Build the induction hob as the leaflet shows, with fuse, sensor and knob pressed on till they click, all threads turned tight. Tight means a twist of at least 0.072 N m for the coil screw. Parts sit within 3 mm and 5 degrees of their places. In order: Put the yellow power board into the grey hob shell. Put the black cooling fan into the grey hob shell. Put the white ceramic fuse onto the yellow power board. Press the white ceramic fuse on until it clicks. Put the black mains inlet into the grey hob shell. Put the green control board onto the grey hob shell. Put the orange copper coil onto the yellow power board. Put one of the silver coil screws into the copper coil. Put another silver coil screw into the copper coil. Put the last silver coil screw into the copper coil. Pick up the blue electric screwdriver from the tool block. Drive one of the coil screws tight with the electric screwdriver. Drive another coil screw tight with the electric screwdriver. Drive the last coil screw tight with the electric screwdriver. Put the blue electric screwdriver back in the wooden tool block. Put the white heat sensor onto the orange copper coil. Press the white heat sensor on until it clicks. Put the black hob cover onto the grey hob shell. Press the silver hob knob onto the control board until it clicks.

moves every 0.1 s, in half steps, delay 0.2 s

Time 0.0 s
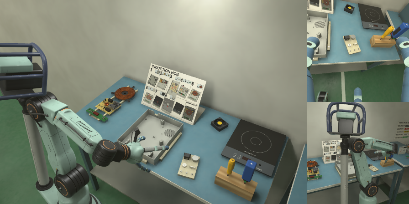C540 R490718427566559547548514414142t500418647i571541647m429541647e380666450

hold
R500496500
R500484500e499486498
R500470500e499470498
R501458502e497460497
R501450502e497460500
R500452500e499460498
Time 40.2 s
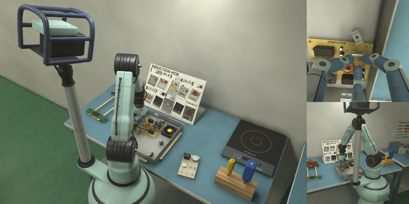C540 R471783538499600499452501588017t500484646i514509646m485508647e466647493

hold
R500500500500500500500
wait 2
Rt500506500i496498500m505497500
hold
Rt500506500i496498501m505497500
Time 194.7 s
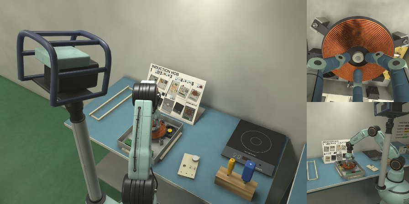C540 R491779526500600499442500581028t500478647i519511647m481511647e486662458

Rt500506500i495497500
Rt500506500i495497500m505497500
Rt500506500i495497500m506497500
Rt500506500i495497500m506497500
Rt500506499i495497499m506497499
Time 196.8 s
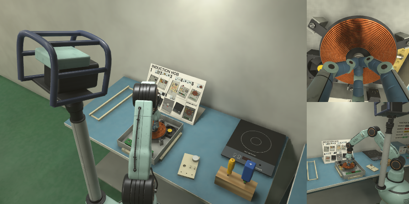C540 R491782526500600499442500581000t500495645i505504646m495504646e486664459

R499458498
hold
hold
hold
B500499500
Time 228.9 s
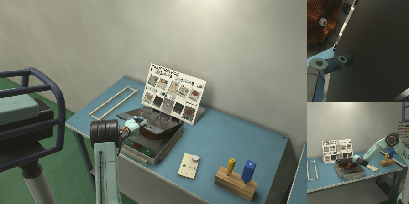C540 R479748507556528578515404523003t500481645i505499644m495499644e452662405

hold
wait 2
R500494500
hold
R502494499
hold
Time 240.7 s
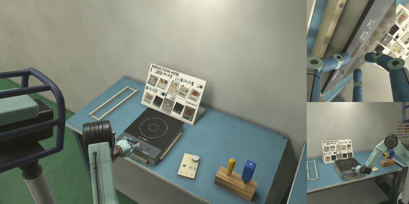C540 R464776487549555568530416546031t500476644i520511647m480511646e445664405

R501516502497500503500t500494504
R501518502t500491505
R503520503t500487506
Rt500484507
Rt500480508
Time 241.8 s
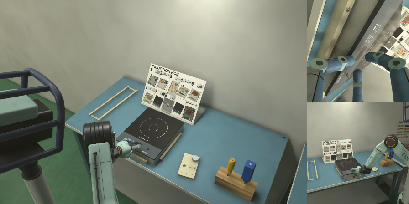C540 R463779485547558566533419548039t500472646i524514647m476514646e445665406

R486436478487500509500t500513499
R490422477482502513500t500523499
R490426482482500513500t500518499
R492454491488500508500t500508499
hold
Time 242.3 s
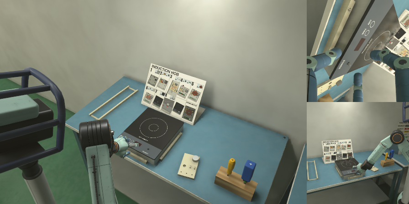C540 R460767479543568559538427557055t500461647i529517647m471517646e446654396

hold
hold
hold
hold
hold
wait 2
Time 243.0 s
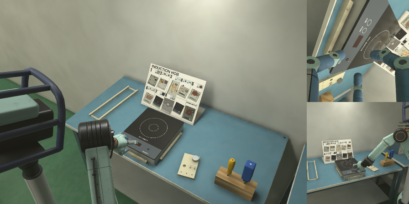C540 R459763479541571557540430559052t500465647i529517647m471517646e448650392

R510502499500498503500
R523504499499498508500
R546506498499498514500
R566510496499496520500
R584514496497496527500
R597516496495496531500
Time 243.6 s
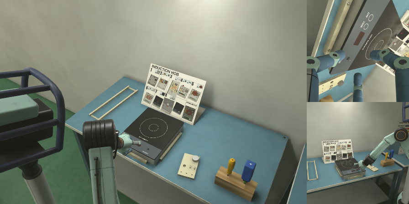C540 R468765478533575557545434560052t500465647i529517647m471517646e455648390

R603518494492496533500
R601516495491496532500
R600516496488496526500
R600518496486496523500
R600518496481494521500
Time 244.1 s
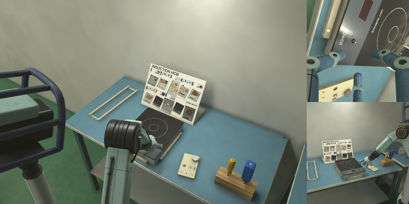C540 R493769477508585553560454566052t500466647i529517647m471517646e474649389

R601518495479494518500
R601516498476492512500
R599516499474492509500
R598518497471494504500
R595518497469494498500
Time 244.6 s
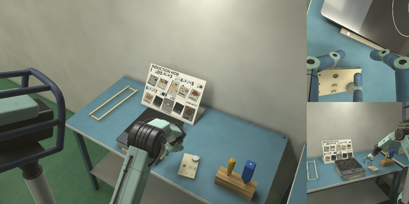C540 R517774475492593537561475575052t500466647i529517647m471517646e488657393

R591516498468494493500
R584516499470496489500
R572518498473500487500
R561518500475502487500
R535512501484502490500
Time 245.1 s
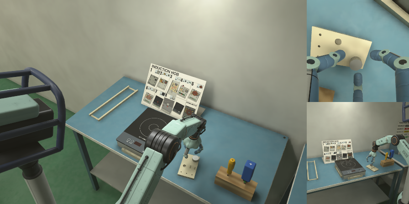C540 R544779473495600507557498582052t500466647i529517647m471517646e503680403

hold
R498500501
hold
R498502501
R500524503
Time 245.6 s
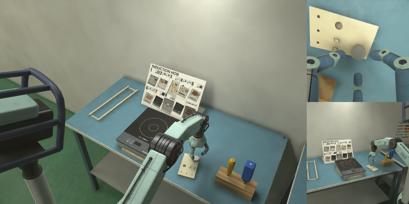C540 R548780473499600499558501582052t500466647i529517647m471517646e504686406

R501546502
R500550500
R500540500
R500522500
R500508500
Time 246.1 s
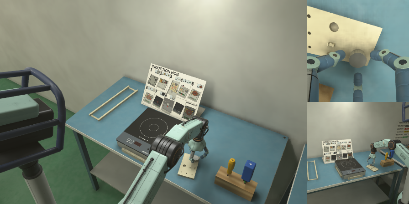C540 R548790473499600499558501582052t500466647i529517647m471517646e505691407

hold
Rt500505500i496497500m503498500
Rm504498500
Rt500505500i496497500m504498500
Rt500505500i496498500m504498500
Rt500505500i496498500m504498500
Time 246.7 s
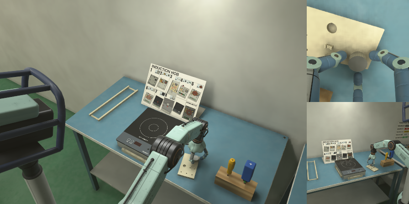C540 R548791473499600499558501582044t500470647i526515647m474515646e505692407

Rt500505500i496498500m504498500
Rt500505500i496498500m504497500
Rt500505500i496498500
Rt500503499i496498499m503498499
Rt500509496i489493495m511494495
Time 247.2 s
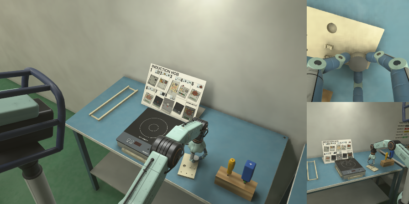C540 R548791473499600499558501582033t500476647i522512647m478513647e505692407

R500502500t500514493i482489490m518489491
Rt500516492i480488488m520488489
R500498500
R500486500
R500470500i481489490m520489490
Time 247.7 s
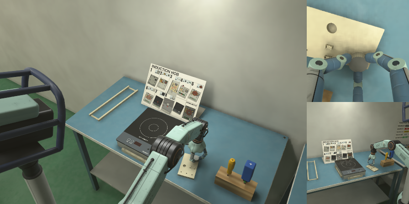C540 R548791473499600499558501582030t500479646i520512646m479512646e505692407

R500456500
R500452500
R500466500
hold
hold
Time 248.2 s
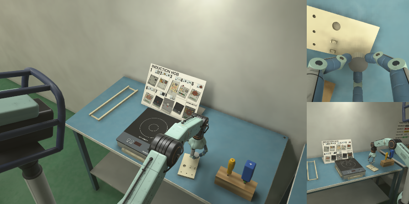C540 R548783473499600500558501582030t500479646i520512646m479512646e504687406

hold
R496490501
R486482502m521490489
R460478506
R437478509
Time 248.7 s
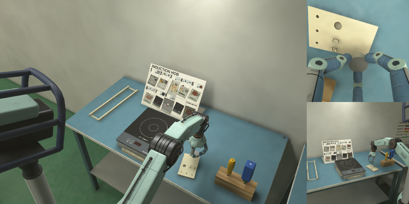C540 R548780473499600499558501582030t500479646i520512646m479512646e503685406

R414480513500498500500
R400486515
R395490516
R397490515
R394492515
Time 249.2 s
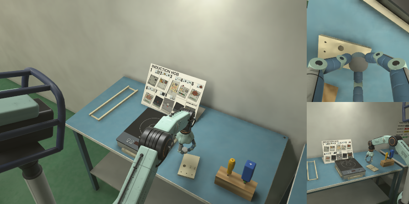C540 R530775476499600500557501582029t500479646i520512646m480512646e494676406

R395492516
R392492516
R398492516500498500500
R407494514
R421494513
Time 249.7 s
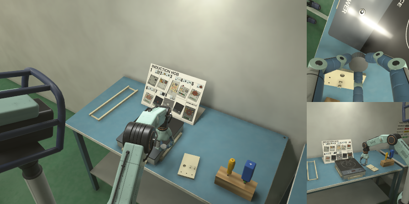C540 R501773481500600499557501582029t500479646i520511646m480513646e480670407

R446496507
R467498505
R484498503
hold
hold
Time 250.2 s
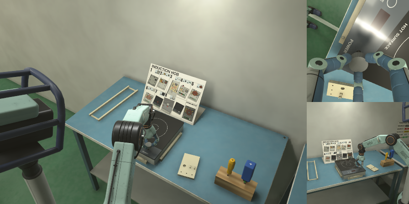C540 R482772484500600499556501583029t500479646i520511646m480513646e470668408

hold
R503512500
R504522499
R503522500498502501500
R500516500
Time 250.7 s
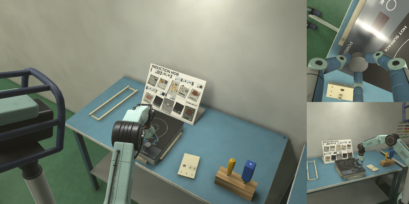C540 R483774484500600499556501583029t500479646i520511646m480513646e471669409

R500514500t500514494i480490490
R500510500
R500506500
hold
hold
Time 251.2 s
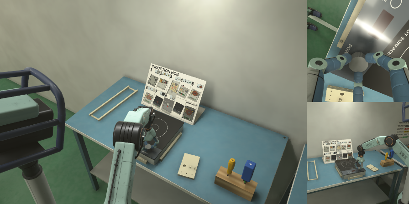C540 R483777484499600498557502582030t500479646i520512646m480512646e471671410

hold
R500506500t500522488i470484481m530484480
R500510500t500529482i463480471m537480471
R500512500t500530482i462479470m538479470
R500514500
R500518500
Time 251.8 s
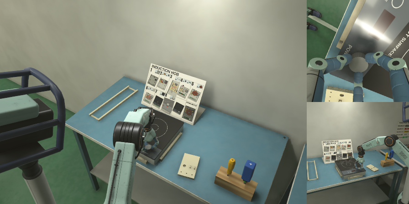C540 R483778484499600499557501582028t500480645i520511646m480512645e471671410

R500520500
R500520500
Rt500530482i463479471m536478472
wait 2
R501508502
R501500502t500523487i471483480m529483481
R501500502t500508496i489494495m511494495
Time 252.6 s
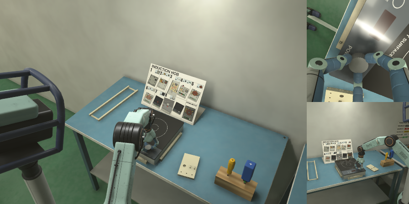C540 R483778484499600499557501582028t500480645i520511645m480512645e471672410

Rt500499500i501500500m499500500
R500500500t500498500i502502500m498502500
Rt500496500i503502500m496502500
Rt500492500i506504500m494504500
Rt500492501m494503501
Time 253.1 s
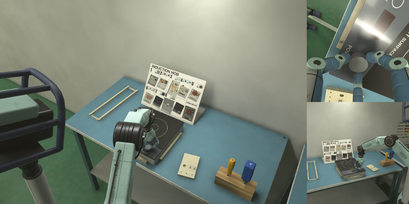C540 R483778484499600499557502582034t500476646i522512646m478513645e471671410

Rt500495501i504502501m497502501
R500498500
R500486500
R500470500
R500452500
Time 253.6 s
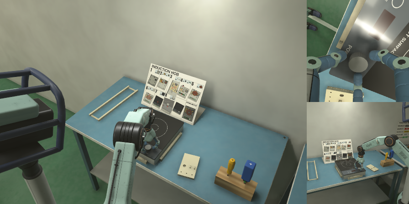C540 R483777484499600499557502582048t500468647i528516647m472516646e471671410

R500436500
R500426500
R500426500
R500454500
R500486500
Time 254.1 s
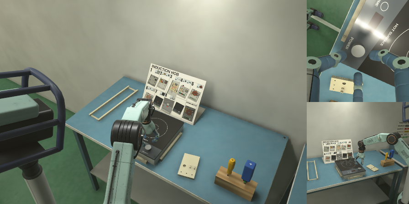C540 R483762484499600499557501582048t500468647i528516647m472516646e471665406

hold
hold
hold
hold
R500500500
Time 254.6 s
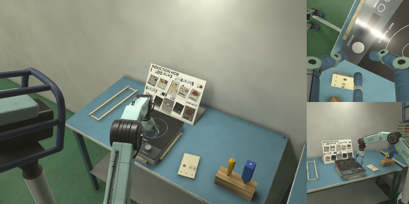C540 R483758484499600499557502582048t500468647i528516647m472516646e470664405

hold
hold
hold
hold
hold
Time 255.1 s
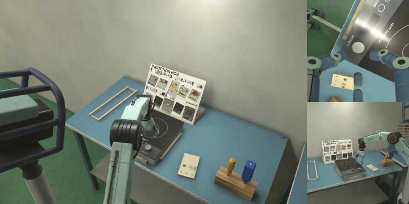C540 R483758484499600499557502582048t500468647i528516647m472516646e470664405

done
